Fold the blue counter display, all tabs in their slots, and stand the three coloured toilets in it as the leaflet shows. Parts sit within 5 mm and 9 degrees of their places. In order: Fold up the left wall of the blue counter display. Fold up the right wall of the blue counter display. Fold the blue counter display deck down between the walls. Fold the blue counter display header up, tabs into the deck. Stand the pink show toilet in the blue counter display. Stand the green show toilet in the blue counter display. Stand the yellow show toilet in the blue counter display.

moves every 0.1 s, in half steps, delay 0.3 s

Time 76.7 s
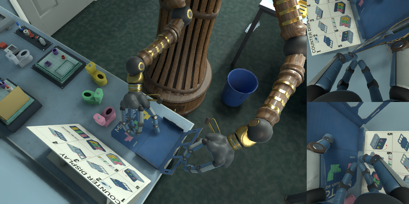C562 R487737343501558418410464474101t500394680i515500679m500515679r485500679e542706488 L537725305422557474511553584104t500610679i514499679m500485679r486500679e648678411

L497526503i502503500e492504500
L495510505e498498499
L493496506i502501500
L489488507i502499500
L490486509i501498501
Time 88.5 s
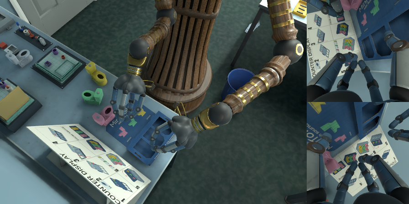C562 R471719357476557421484418445105t500390679i515500679m500515679r485500679e520720503 L507725326421557478515552584104t500609679i515500679m500485679r486500679e641681411

R476510518e476508512
R491504506e498502500
hold
hold
hold
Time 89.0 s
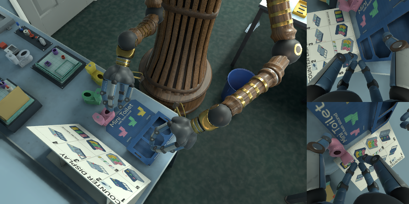C562 R462720365477557421484418445105t500390679i515500679m500515679r485500679e509724511 L508726326421558481515549586100t500606680i515500679m500485679r486500679e640680410

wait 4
R496508501
R496518501
R496522501
R498520500
R503512497
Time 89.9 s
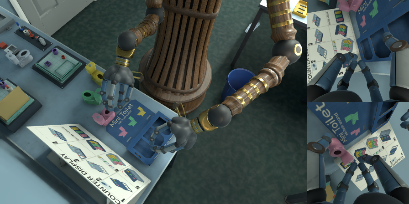C562 R462722365476557422484418445105t500390679i515500679m500515679r485500679e508724511 L508726326421558481515549586100t500605680i515500679m500485679r486500679e640680410

R511504493
R514502490
R512502491
hold
R505500497
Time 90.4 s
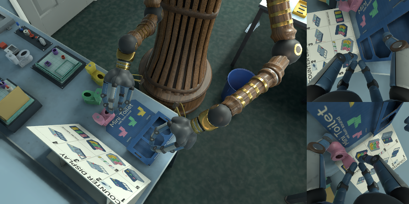C562 R464725364476558422484418445103t500392680i515500679m500515679r485500679e509724511 L508726326421558481515549586100t500605680i515500679m500485679r486500679e640680410

R503496497
R505490497
R506484499
R506478499
R506474499
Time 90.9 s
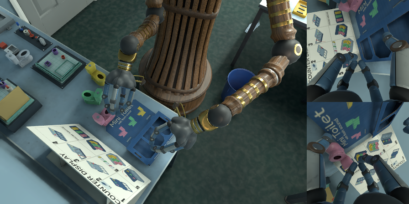C562 R464724363476558422485419444105t500390679i515500679m500515679r485500679e510723510 L507726326421558481516549586100t500605680i515500679m500485679r486500679e640680410

R506472499
R506480499
R506492499e518494489
hold
hold
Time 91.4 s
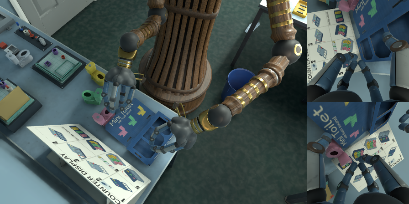C562 R465718363476558422485418444106t500390679i515500679m500515679r485500679e514722507 L508726326421558481515549586100t500605680i515500679m500485679r486500679e640680410

R509472496
R518446489
R528430481
R538424472e569460436
R549424463e573454435 L496516501
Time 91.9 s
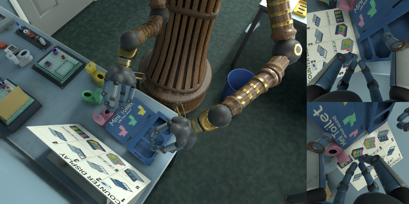C562 R466713362476558422486418444106t500389679i515500679m500515679r485500679e519720502 L508726326421558481516549586100t500605680i515500679m500485679r486500679e640680410

R556432458e566452441 L496518501
R557446455e556456451 L496520501
R553458456e547462464 L496522501
R546472462e533472475
R536482471e523480486
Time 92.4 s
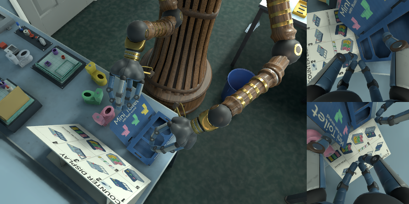C562 R477695354476558422486419443104t500391679i515500679m500515679r485500679e535708486 L508726326421558481515549586100t500605680i515500679m500485679r486500679e640680410

R521492485e513492495
R507498494e504500501
hold
hold
R511500493
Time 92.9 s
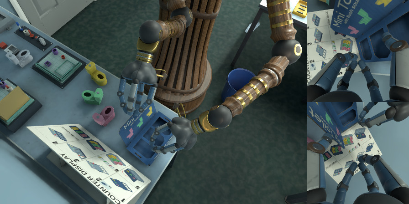C562 R485690347476558423485419444104t500391679i515500679m500515679r485500679e541703481 L508727326421558482515548587099t500604681i515500679m500485679r486500679e639680409

R519498487
R524498482
R522500482
R519500485
R519500485
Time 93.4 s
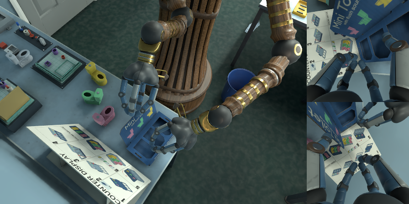C562 R488689345476559423486419443104t500391679i515500679m500515679r485500679e542702480 L508727326421559482516548586099t500604681i515500679m500485679r486500679e640680409

R519502485
R518502487
R510502491
hold
hold
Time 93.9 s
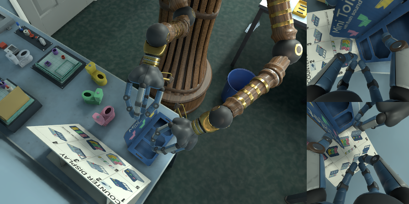C562 R492688342476559423486419443103t500392679i515500679m500515679r485500679e544700479 L509727325421559482517548586098t500603681i515500679m500485679r486500679e640680409

R495504505 L489520507
R486504512
R479504515
R477504516e495508512
R479506515
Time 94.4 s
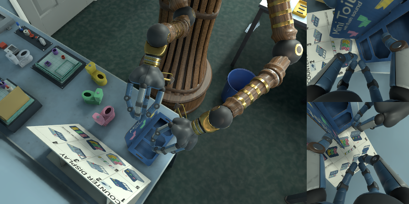C562 R491689343476558422485419444103t500392680i515500679m500515679r485500679e543701480 L509727325421559482517549586098t500603681i515500679m500485679r486500679e640680409

R483504514
R488502509
R495500503
hold
hold
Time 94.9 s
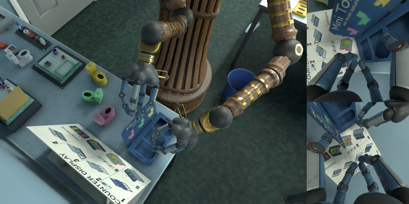C562 R487690346476557422484418445104t500391679i515500679m500515679r485500679e541703482 L509727325421559482517549586098t500603681i515500679m500485679r486500679e640679409

L493512504
L494504501
L496498499
L500494500
L500488500
L500486502
L502488501
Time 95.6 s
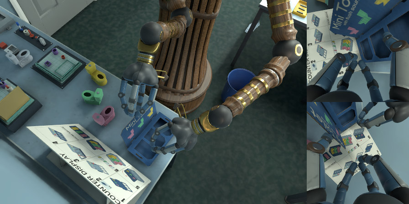C562 R486690346476558422484418445105t500390679i515500679m500515679r485500679e541703482 L508726325421559481516550585102t500607680i515500679m500485679r486500679e640680410

hold
hold
hold
L511496493
L523494484
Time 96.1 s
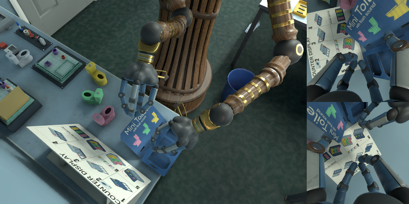C562 R486690346476557422484418445105t500390679i515500679m500515679r485500679e541703482 L509724324421557478515553584104t500609679i515500679m500485679r486500679e641680410

L527498483
L521506487
L513514493e498500499
L502518500
L492512508
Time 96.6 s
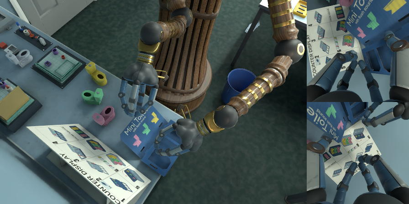C562 R487690346476557422484418445105t500390679i515500679m500515679r485500679e541703482 L514724321421557478515553584104t500609679i515500679m500485679r486500679e643680411

L481510515
L473508517
L472508519
L472506521
L474506521
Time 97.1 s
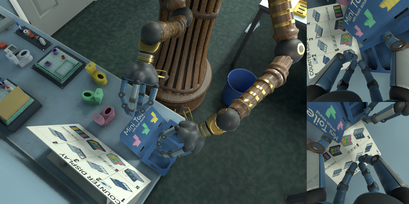C562 R487690346476557422484418445105t500390679i515500679m500515679r485500679e541703482 L513726322421558479515551585101t500606680i515500679m500485679r486500679e642680410

L474506519
L476506518e492506502
L483506514
hold
L497506503
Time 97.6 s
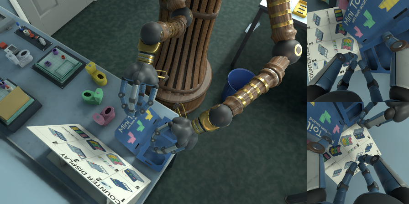C562 R487690346476557422484418445105t500390679i515500679m500515679r485500679e541703482 L507726326421558480515551585101t500606680i515500679m500485679r486500679e640681410

L500506500
hold
L500506502
hold
L499506502
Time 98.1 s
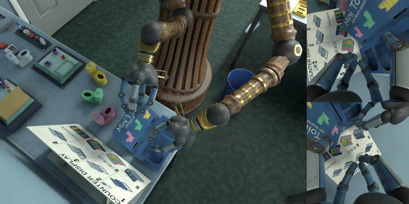C562 R486690346476557422484418445105t500390679i515500679m500515679r485500679e541703482 L506726326421558480515551585101t500606680i515500679m500485679r486500679e640681410

R499502502 L498504500
R492518500507500496500 L503494497
R485536496515500494500 L512484491
R484544494519500495500 L525488484
R483546498519502495500 L533500482
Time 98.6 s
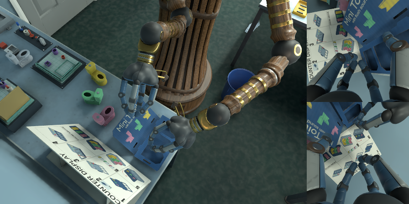C562 R486691346477558422483419444105t500390679i515500679m500515679r485500679e541703481 L507726326421557479514551585102t500607680i515500679m500485679r486500679e640681410

R485544497519502493500 L524516488
R484544500517500494500e499480469 L507526496
R477544508 L500524500
R473544515504500499500
R469548518
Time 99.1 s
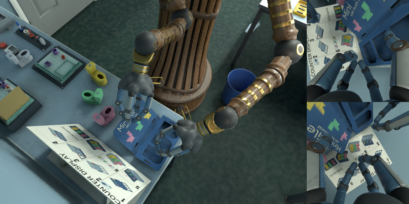C562 R482704344480572434479431431105t500390679i515500679m500515679r485500679e540699474 L513726322420557479514552584103t500608679i515500679m500485679r486500679e642681411

R471552517
R475554516
R479554515e483522523
R484548512e488518519
R492542508
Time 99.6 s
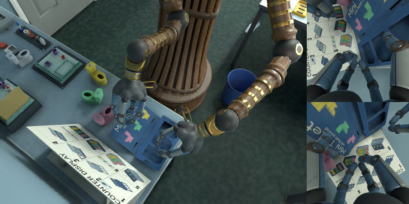C562 R475718348480574436478433429105t500390679i515500679m500515679r485500679e534705479 L513727322421558481514548586101t500606680i515500679m500485679r486500679e641681410

R495534503
R497524503 L497514503
R496516501 L493514504
L491514504e499506504
L487514505
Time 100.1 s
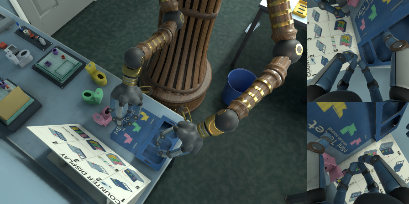C562 R473728350480575436478433429103t500392680i515500679m500515679r485500679e531709483 L513727322421558481514549586101t500606680i515500679m500485679r486500679e641681410

L485514508
hold
R498510499
hold
hold
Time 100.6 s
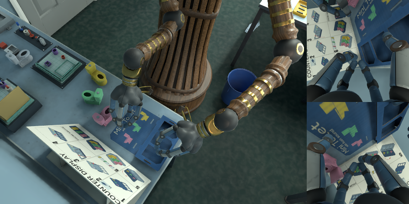C562 R473729350481576438478435427100t500395680i515500679m500515679r485500679e531708482 L513727322421558481516549586100t500605680i515500679m500485679r486500679e641679409

L485516508
L482516511
hold
hold
hold
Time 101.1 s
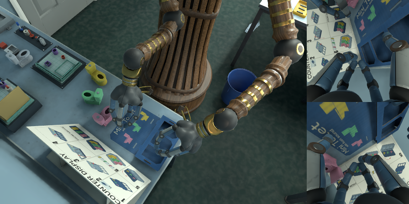C562 R473729350481576438478435427100t500395680i515500679m500515679r485500679e531708482 L512726323421559481517550585099t500605681i515500679m500485679r486500679e641679409

L483516508
L482516511
L484516510
hold
hold
hold
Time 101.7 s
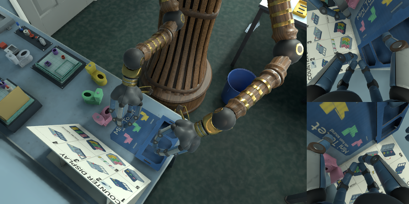C562 R473729350481576438478435427100t500395680i515500679m500515679r485500679e531708482 L511727323421559481517550585099t500604681i515500679m500485679r486500679e640679409

R496512499 L503508497
R496516499 L520504489
R496518499 L541504476
R496520499 L555504464e518500508
R496520499 L560506461e515496503
R495522497 L557506462e511496503
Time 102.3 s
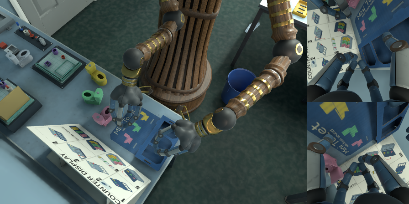C562 R473729351481577439477436427099t500396681i515500679m500515679r485500679e531708482 L513726322421558480515550585101t500606680i515500679m500485679r486500679e642680411

R495522497 L548506468
L537506475
L521508487
L511510493
hold
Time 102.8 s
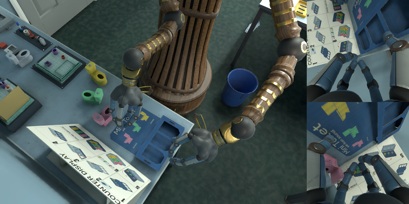C562 R473730351481578440477437426097t500398681i515500679m500515679r485500679e532707481 L529726311420557479514551585102t500607680i515500679m500485679r486500679e645679411

hold
L491502504
L487504507
hold
L489504507
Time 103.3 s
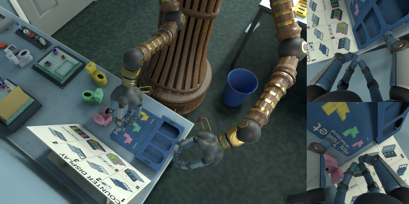C562 R473730351482578440477437425097t500398681i515500679m500515679r485500679e532707481 L531727310421557478515552584103t500608679i515500679m500485679r486500679e645679411

hold
hold
L487506507
L484506510
hold
hold
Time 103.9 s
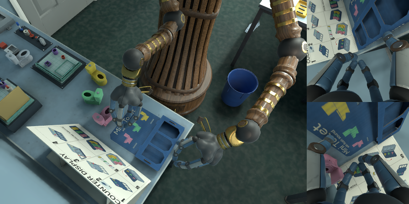C562 R473730351481578440477437425097t500398681i515500679m500515679r485500679e532707481 L530727311421558479517552584102t500607680i515500679m500485679r486500679e645679411

hold
L483508508
L480508511
hold
hold
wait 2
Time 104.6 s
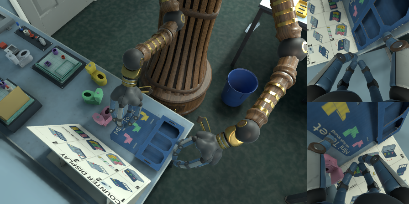C562 R473730351481578440478437425097t500398681i515500679m500515679r485500679e531707481 L530727311422559480518552583100t500606680i515500679m500485679r486500679e645678410

L480508511
L478510512
L478510512
L478510512
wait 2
R499524496 L476510512
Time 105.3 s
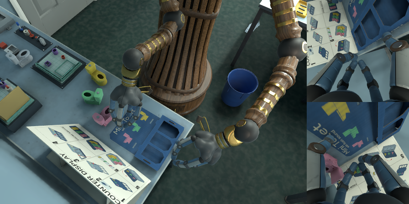C562 R473730351481578440478437425097t500398681i515500679m500515679r485500679e531707481 L529727312422559481519552583100t500605680i515500679m500485679r486500679e644678410

R499528496 L475510514
L475512514
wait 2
L472514513
L471514515
L471514515
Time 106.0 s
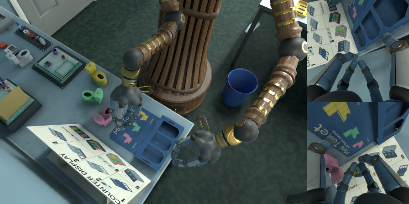C562 R473730351482579441478438425096t500399682i515500679m500515679r485500679e531707480 L529727312422560481520552583099t500604681i515500679m500485679r486500679e644678409

hold
hold
hold
hold
L474514512
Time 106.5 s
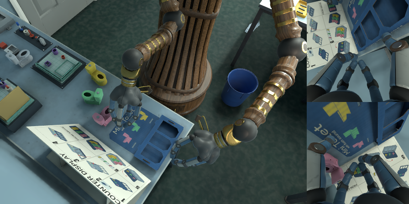C562 R472730351482579441479438424096t500399682i515500679m500515679r485500679e531707480 L528727313422560482521552583098t500604681i515500679m500485679r486500679e644677409

L473516515
hold
hold
hold
R501532494
R501538494 Le500524518
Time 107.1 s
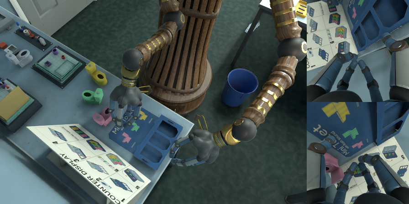C562 R472730351481579441479438424095t500400682i515500679m500515679r485500679e531707480 L527727313422560482521552583098t500603681i515500679m500485679r486500679e644678409

R501538494 L473516515
L469518516
hold
hold
hold
L479514507
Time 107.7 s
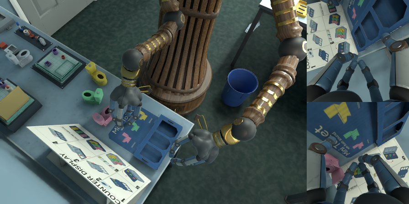C562 R472731352482580442479439423092t500403682i515500679m500515679r485500679e531707480 L527727314422561482521552583097t500602681i515500679m500485679r486500679e644677409

L484508504
R498526492 L492504500
R497516495 L494502499
R497508497 L482500509
R496502499 L464498523
R498502499 L445502536
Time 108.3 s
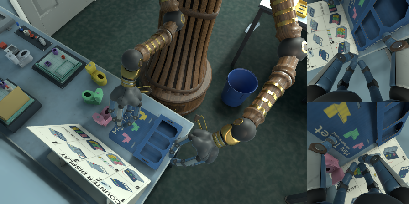C562 R472731351482579442478439424094t500401682i515500679m500515679r485500679e531707480 L527727313422559481519552583100t500606680i515500679m500485679r486500679e644678409

L434504543e488518509
R502508500 L431506546e485518508
L434508543e483520508
L463512524
R501508498 L488516509
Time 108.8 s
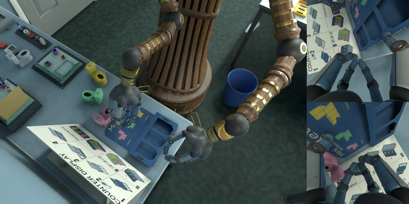C562 R471729351481577439479436426101t500395680i515500679m500515679r485500679e530708482 L516726320422559480518552584101t500606680i515500679m500485679r486500679e642679409

R500494500488500501500e498510519
R500476502484498502500 L495514503
R503454503484498502500
R511438503486496501500
R520428497488494501500
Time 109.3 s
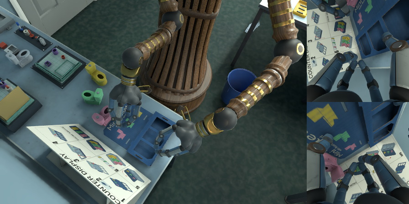C562 R472727351481573435480432430104t500391679i515500679m500515679r485500679e530710484 L512727322421558480516550585100t500605680i515500679m500485679r486500679e641680410

R525426494488496503500e521484487
R525426492488496503500
R517432496490496502500
R486448512490496502500
R453466528490496502500
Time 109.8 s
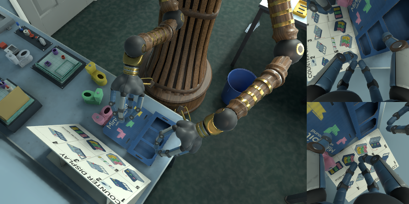C562 R478707349482565426484424437105t500391679i515500679m500515679r485500679e534708484 L512727322421558480515550585100t500605680i515500679m500485679r486500679e641680410

R441492535490496502500e464524519
R446510532490496502500e462528530
R470510520492496502500e475520523
R490504509e489506507
hold
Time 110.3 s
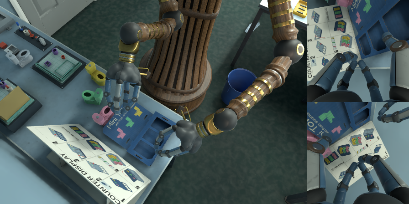C562 R469700354483559421488419442105t500391679i515500679m500515679r485500679e528712487 L512727322421558480516550585100t500605680i515500679m500485679r486500679e641680410

hold
hold
hold
R497502503
hold
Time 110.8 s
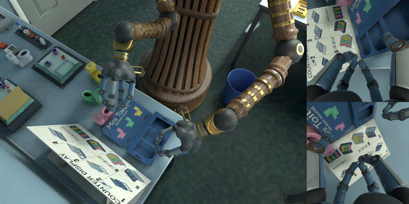C562 R467701356484557419489418444105t500390679i515500679m500515679r485500679e526713489 L512727322421558480515550585100t500605680i515500679m500485679r486500679e641680410

hold
hold
R497520521500484498500 L491494504
R496540542500470498500 L485480508
R492546551500464500500 L470482520
R496542550500464500500 L462494528
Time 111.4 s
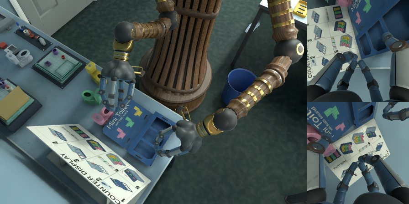C562 R467703357488557419492418443105t500390679i515500679m500515679r485500679e523715491 L512726322421558480516550585102t500607680i515500679m500485679r486500679e641679410

R497550540500474500500 L472514521
R499554523500486498500e456518546 L490526509e488508503
R500556510500492498500e468512537 L499520502
R502552501
R507536496
